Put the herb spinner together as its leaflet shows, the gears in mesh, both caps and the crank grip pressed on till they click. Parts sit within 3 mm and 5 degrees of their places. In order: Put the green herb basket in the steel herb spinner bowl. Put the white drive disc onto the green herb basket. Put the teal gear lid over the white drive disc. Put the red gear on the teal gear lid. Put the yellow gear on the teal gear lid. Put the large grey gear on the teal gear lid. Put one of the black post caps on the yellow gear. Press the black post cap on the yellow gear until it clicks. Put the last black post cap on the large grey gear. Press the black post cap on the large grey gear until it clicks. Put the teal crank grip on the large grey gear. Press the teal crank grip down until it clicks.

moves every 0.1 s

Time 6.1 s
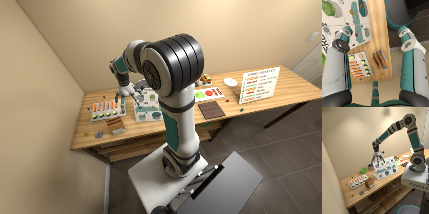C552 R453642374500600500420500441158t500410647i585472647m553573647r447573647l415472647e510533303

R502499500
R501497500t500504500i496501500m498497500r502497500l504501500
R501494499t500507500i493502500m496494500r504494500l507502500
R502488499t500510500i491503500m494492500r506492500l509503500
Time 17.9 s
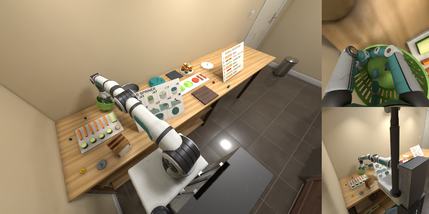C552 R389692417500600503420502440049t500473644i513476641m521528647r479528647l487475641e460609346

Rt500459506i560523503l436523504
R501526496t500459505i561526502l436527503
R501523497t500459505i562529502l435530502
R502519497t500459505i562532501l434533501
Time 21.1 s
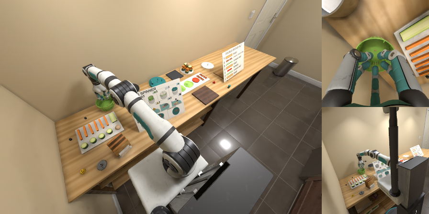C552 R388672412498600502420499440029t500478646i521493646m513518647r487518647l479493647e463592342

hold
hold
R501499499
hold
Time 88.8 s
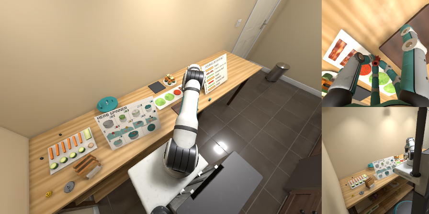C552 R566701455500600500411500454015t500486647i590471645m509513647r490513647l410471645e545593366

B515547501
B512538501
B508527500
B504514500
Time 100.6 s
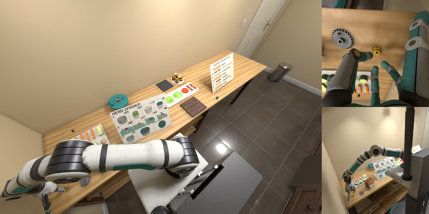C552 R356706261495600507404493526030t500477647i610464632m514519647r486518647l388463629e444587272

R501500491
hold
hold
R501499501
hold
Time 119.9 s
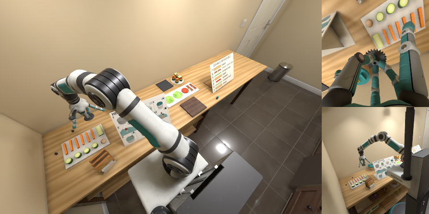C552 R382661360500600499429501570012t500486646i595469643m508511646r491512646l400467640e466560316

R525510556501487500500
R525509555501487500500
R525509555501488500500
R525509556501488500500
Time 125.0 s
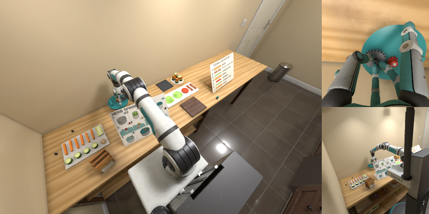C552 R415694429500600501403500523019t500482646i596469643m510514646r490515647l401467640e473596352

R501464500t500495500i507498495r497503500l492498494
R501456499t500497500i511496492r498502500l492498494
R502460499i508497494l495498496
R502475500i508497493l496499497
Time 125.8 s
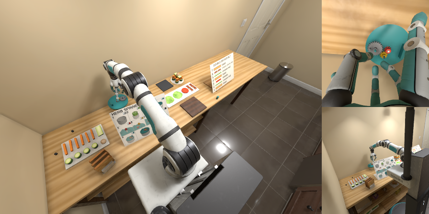C552 R415675429500600501403499523028t500478646i608465633m513518646r487517647l393466635e475587350

Ri504499496
hold
hold
B500502500
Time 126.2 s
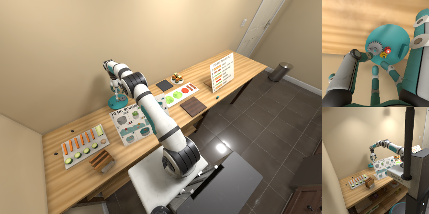C552 R414675429500600501403499523028t500478646i612464630m513518646r487517647l389464631e475587350

Rl498499498 B500509500
B500518500
B499528500
B499537500
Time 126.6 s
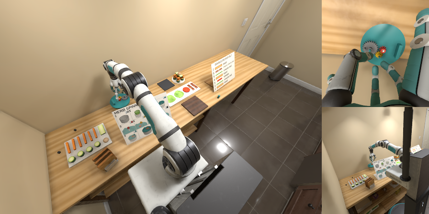C552 R414675429499600501403499523028t500478646i612464629m513518646r487517647l387463629e474587349

B499545500
B499551500
B499556500
B499560501
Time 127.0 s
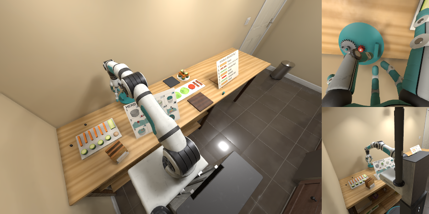C552 R414675429500600501403499523028t500478646i612464629m513518646r487517647l387463629e472587348

B498563501
B498564500
B499564500
B499561500
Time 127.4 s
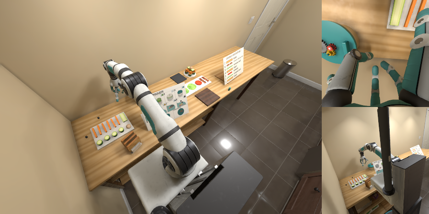C552 R415675429500600501403499523028t500478646i612464629m513518646r487517647l387463629e472587348

B499558500
R503499500 B499553500
B499547500
B499539500
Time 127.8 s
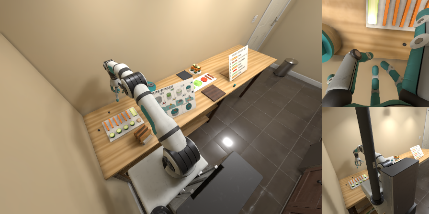C552 R415675430500600501403500523028t500478646i612464629m513518646r487517647l387463629e476587350

B499531500
B499522501
B500513500
hold
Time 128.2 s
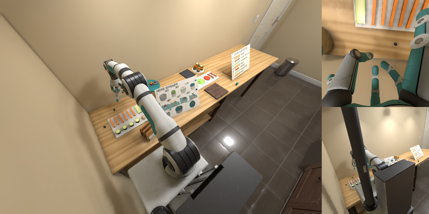C552 R415675430500600501403500523028t500478646i612464629m513518646r487517647l387463629e476587351

hold
hold
hold
hold
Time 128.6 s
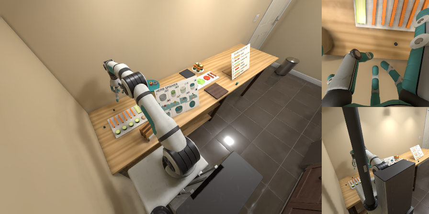C552 R414675429500600501403499523028t500478646i612464629m513518646r487517647l387463629e475587350

hold
hold
hold
R499503497500503500500
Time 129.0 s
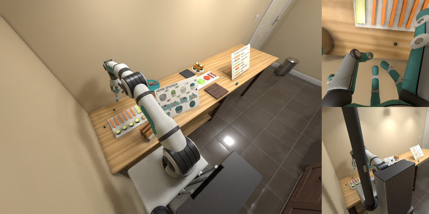C552 R414675429500600501403499523028t500478646i612464629m513518646r487517647l387463629e475587350

R495509494500506501500
R489517491500510501500
R484524488500515501500
R479531484501519501500
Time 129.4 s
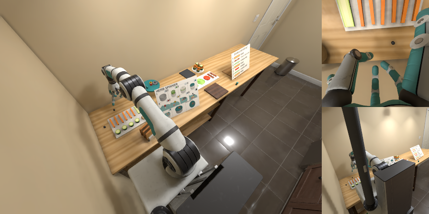C552 R408684425499600501409498541028t500478646i612464629m513518646r487517647l387463629e472590349

R476535482501521502500
R475537481500522502500
R476536482501522502500
R479532483501520502500
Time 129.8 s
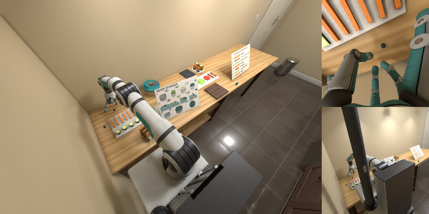C552 R397701417498600503428496569028t500478646i612464629m513518646r487517647l387463629e466600347

R482527486500517502500
R488518490500512502500
R493511494501507501500
R498504497501503501500
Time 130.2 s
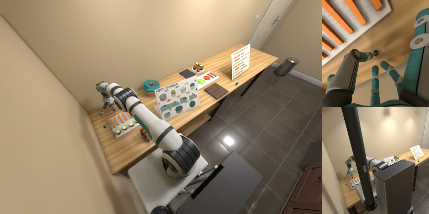C552 R392709413497600504440495580028t500478646i612464629m513518646r487517647l387463629e462607345

R501500498500501501500
R502498500
hold
hold
hold
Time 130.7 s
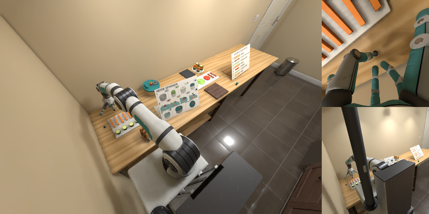C552 R392709413496600504440495580028t500478646i612464629m513518646r487517647l387463629e462607345

R500511500
R499522501
R500524501
R500517501500500500500t500501500m499499500r501499500
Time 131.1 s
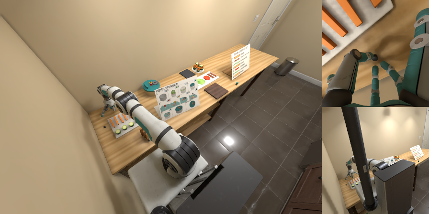C552 R391716414496600504440495580028t500478646i612464629m513518646r487517647l387463629e462615346

R501510500t500505500m497496500r503496500
R502504499
R502501499t500504500m497496500r503496500
Rt500504500m497496500r503496500
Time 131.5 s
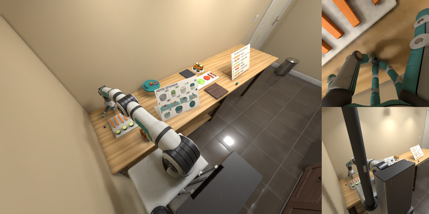C552 R391719414496600503440495580019t500483646i612464629m510514647r490514647l387463629e461619346

Rt500504500m497496500r503496500
Rt500504501m497496500r503495500
Rt500501499m499498498r502498498
Rt500506496i497501503m496495496r504494496l502501502
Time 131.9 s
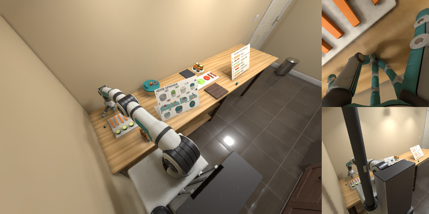C552 R390719414496600503440495580014t500485647i612464629m509512648r491512648l387463629e461619346

Rt500511493i494502505m494492494r507491493l505502505
Rt500513493i494502505m493491494r507490493l507502506
Ri494502505l507502506
Ri494502505l506502505
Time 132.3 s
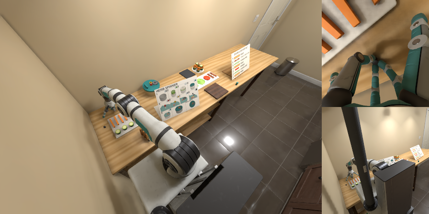C552 R391719414496600503440495580012t500486646i606466635m508511646r492511647l393465635e461619346

R502499500i494502504l506502505
R502494499i494502504
R502488499i493502504
R501476499i493502504l502501501
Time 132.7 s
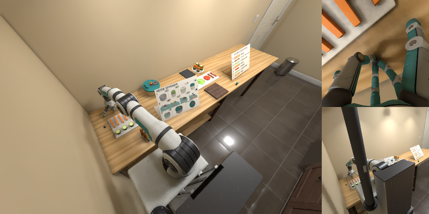C552 R391717414496600504440495580012t500486646i599468640m508511646r492511646l399467639e462616346

R501465500i493502504
R502456500i494502503l501500501
R502452499i495502503l504501502
R502450499
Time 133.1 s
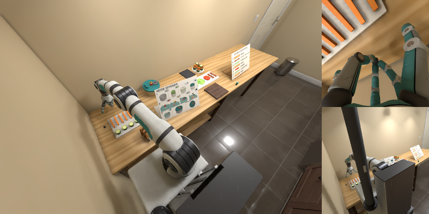C552 R391700414496600504440494580012t500486646i591470644m508511646r492511646l401468641e463602345

R502451499
R502456500l504501502
R502463500
R501473499l504501502
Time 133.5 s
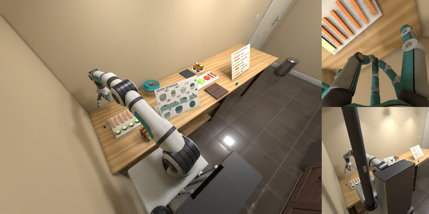C552 R391681414496600504440495580011t500486646i590471645m508511646r492511646l407469643e465592343

R501482499
hold
R502497500l502501501
hold
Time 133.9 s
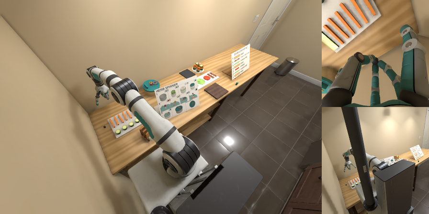C552 R391676414496600504440495580011t500486646i589471645m508511646r492511646l409470645e465590342

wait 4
R502499499
hold
hold
hold
B500497500
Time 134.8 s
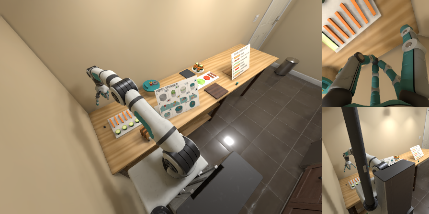C552 R391676414496600504440495580011t500486646i589471645m508511646r492511646l410471645e465590342

B500490500
B500479500
B501467500
B501457500
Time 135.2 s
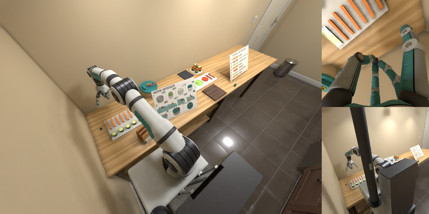C552 R392676414496600504440495580011t500486646i589471645m508511646r492511646l410471645e464590342

B501450500
B501444500
B501439500
B501436500
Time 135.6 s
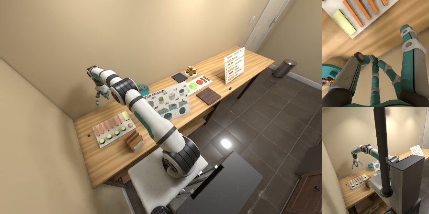C552 R391676414496600504440495580011t500486646i589471645m508511646r492511646l410471645e463590340

B501435500
B501436500
B501440500
B501445500
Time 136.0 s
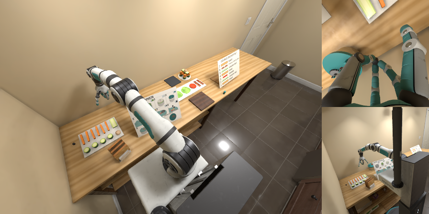C552 R390676413496600503440495580011t500486646i589471645m508511646r492511646l410471645e462590340

B501452500
B501460500
B501470500
B501481500
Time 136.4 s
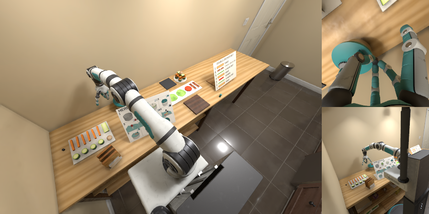C552 R390676413496600503440495580011t500486646i589471645m508511646r492511646l410471645e463590341

B500492500
hold
hold
hold
